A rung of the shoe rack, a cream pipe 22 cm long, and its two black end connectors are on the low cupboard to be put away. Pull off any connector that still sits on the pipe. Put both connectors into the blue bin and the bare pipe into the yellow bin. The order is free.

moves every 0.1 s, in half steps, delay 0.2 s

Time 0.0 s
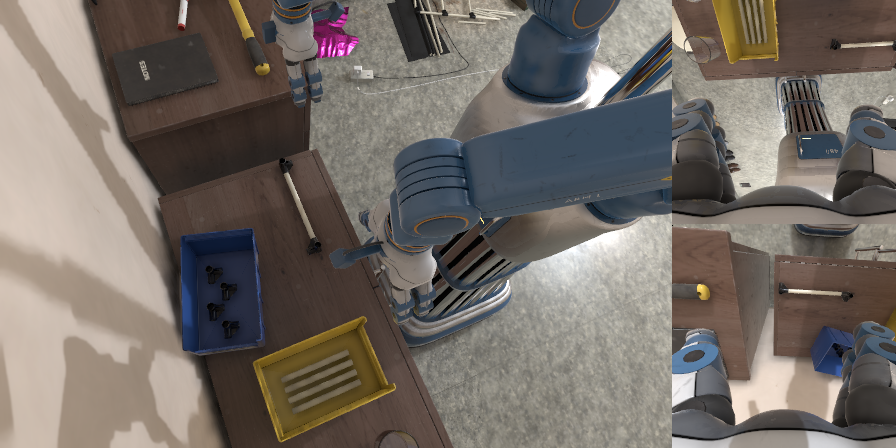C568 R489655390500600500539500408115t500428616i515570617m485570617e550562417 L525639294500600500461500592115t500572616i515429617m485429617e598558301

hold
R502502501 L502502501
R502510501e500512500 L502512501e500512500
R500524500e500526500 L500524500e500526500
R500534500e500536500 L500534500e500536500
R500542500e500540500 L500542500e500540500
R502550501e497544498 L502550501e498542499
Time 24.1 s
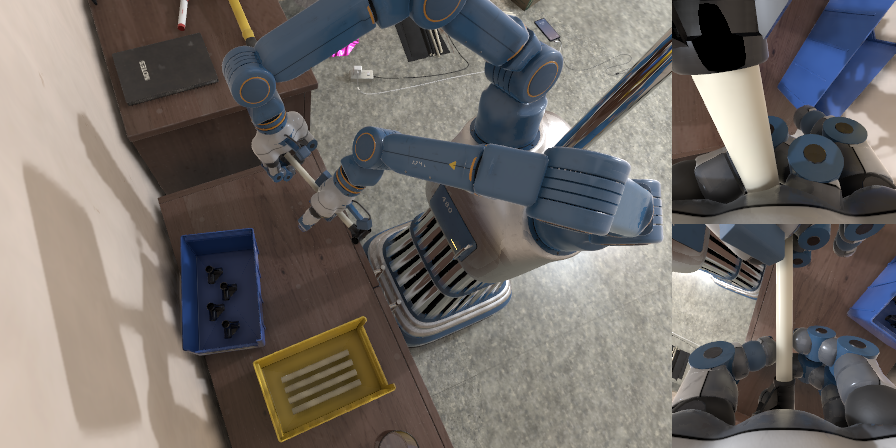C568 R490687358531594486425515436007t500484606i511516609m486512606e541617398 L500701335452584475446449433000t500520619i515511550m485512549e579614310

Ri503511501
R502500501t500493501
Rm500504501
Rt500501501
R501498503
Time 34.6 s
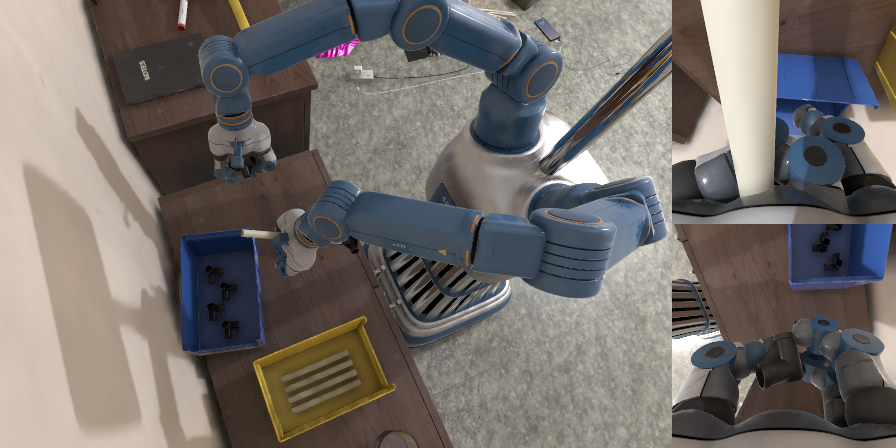C568 R467687350507595469400507500006t500486606i518515608m485514608e536625395 L485698313458591502527514405000t500520619i515512549m485512548e578624294

R490516427490564494500 L478492417547454501500
R490516427488564492500 L477494421547456501500
R490514427488564490500 L479494422545460500500
R491514425484562487500 L482494429540462500500
R490516427483562489500 L483496441535468501500
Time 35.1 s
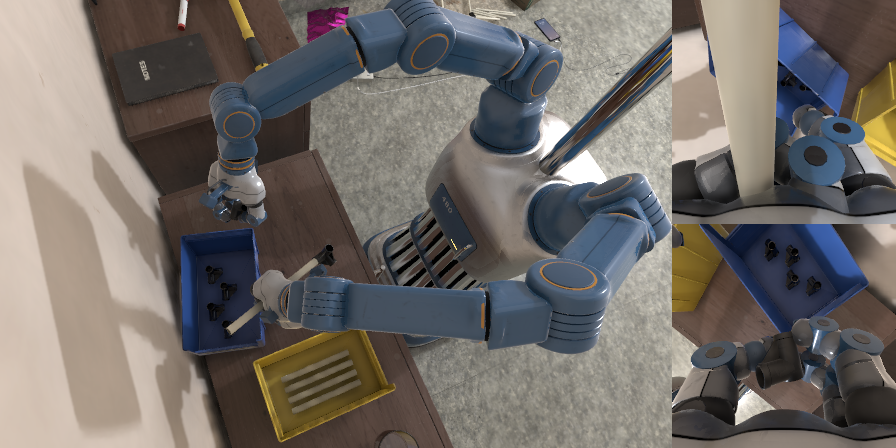C568 R464692330492592461419517557006t500486606i519515608m485514608e537627384 L478696290451584523562552441000t500520619i515512549m485512548e581635279

R489518429481560488500 L488496456525476502500
R490528427481556488500 L495498475513486501500
R488542433483550489500
R490560453490532494500
R492574476
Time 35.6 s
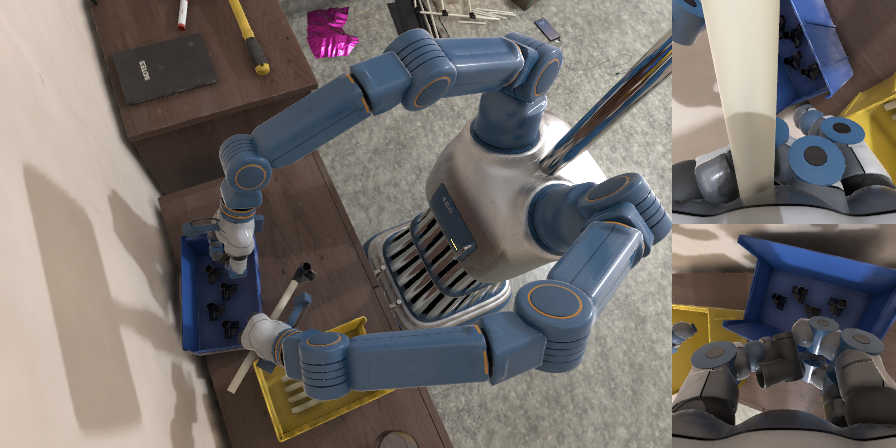C568 R461699309479587455465537586006t500486606i519515608m485514608e539635372 L475695278445577531572563470000t500520619i515512549m485512548e581644274

R493580486497502501500t500505497i497493496m501495497
R493578486t500504497i497494496m501496497
R493574488t500504498
R496568488m501497498
R495556490t500504498
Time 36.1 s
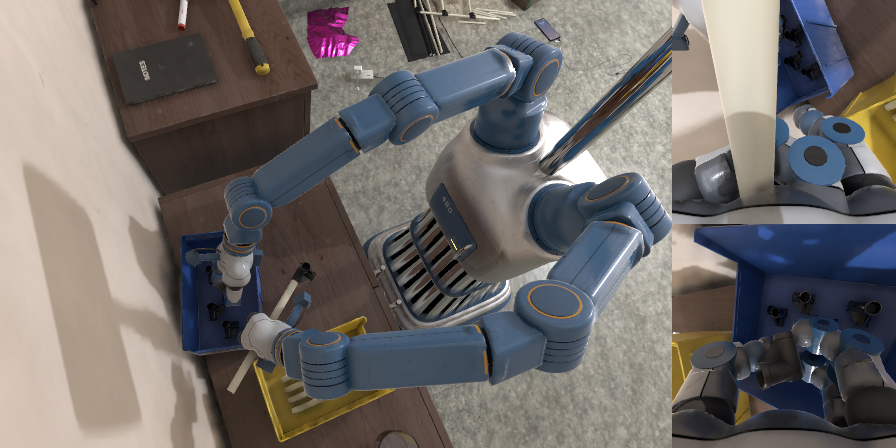C568 R459719302477586454474540588006t500486606i518515609m485514608e536651366 L475695278444577531572563470000t500520619i515512549m485512548e581644274

R495542492
R499524497
hold
hold
hold
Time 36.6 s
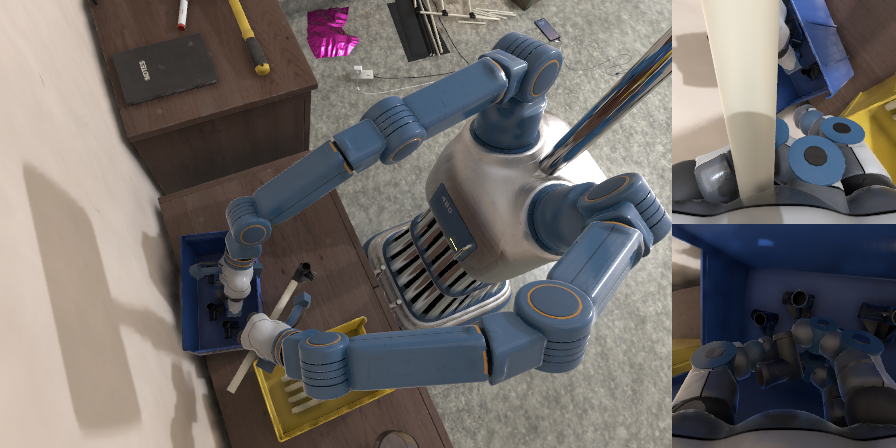C568 R458731300477586454474540588007t500486607i518515609m485514608e535666365 L475695278445577531572563470000t500520619i515512549m485512548e581644274

hold
Rt500503498i498496497
R500498500t500501499i499498499m500499499
Rt500499500i500501500m500501500
Rt500499500i500501500m500501500
Rt500498500i500502500m500502500 Li498464480
Rt500497500i500502500m500503500
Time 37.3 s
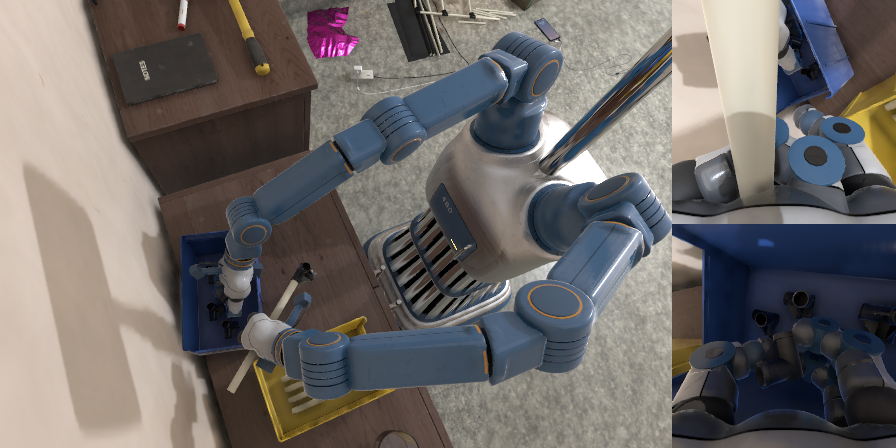C568 R458731300476585454474540588009t500484607i519516609m485515608e535666365 L475695278445577531572563470000t500520619i515512549m485512548e581644274

Rt500493500i499506500m500506500
Rt500487501i498511500m500512501
Rt500488501i497511500m500511501
Li499464480
hold
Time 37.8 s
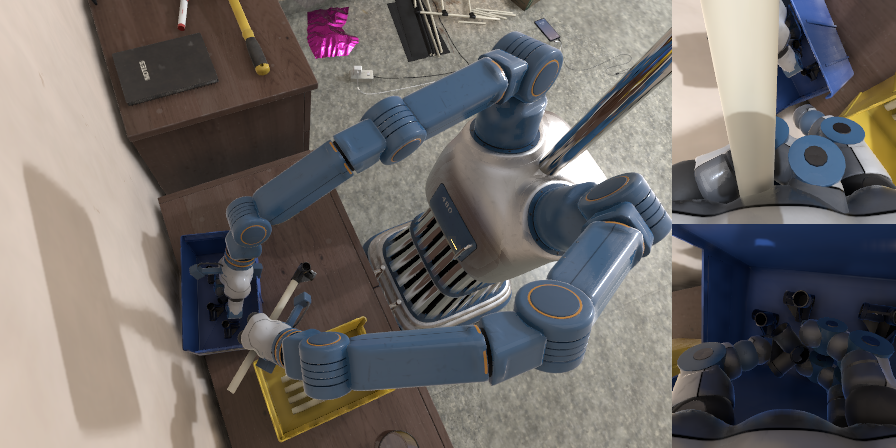C568 R458731300476585454474540588025t500476607i518523609m485523609e535666365 L475695278445577531572563470000t500520619i515512549m485512548e581644274

Rt500498500
hold
Rm500501500
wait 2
R504472505t500494500i499506500m500506500
R505442510t500493501i499507501m500507501
R507418514
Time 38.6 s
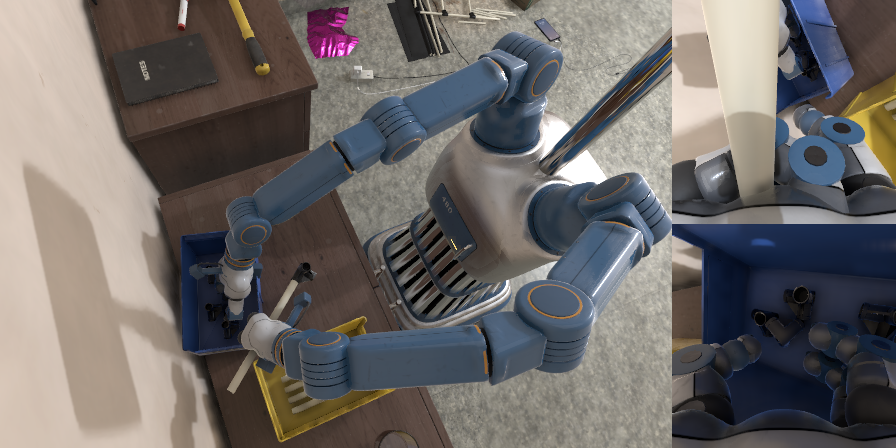C568 R458731300477585454474540588037t500469608i516529609m485529609e535666365 L475695278445577531572563470000t500520619i515512549m485512548e581644274

R510408518i500504501 Lm501464479
R511402519i500502501e520420506
R514402519502498501500e523424508
R530404517502488504500
R549408517501474506500 Lm500464479
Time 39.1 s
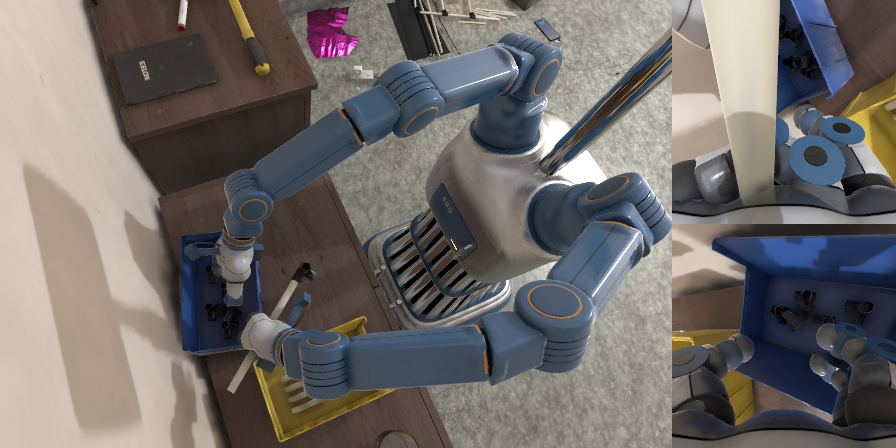C568 R460710304476585453474541588051t500463609i515536610m485536610e538644367 L475695278445577531572563470000t500520619i515512549m485512548e581644274

R567416514502462508500
R580422513503454509500
R585426512504448512500
R586428510504448512500
R581432511502452511500
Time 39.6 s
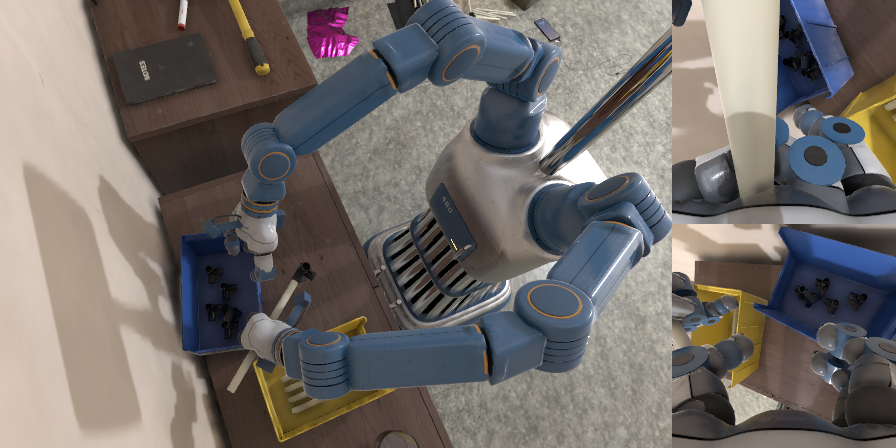C568 R474685308484585449449536578051t500463609i515536611m485536610e547620376 L475695278445577531572563470000t500520619i515512549m485512548e581644274

R571442508503456509500
R553472496503466507500
R532502487502480504500
R514508490502490501500
hold
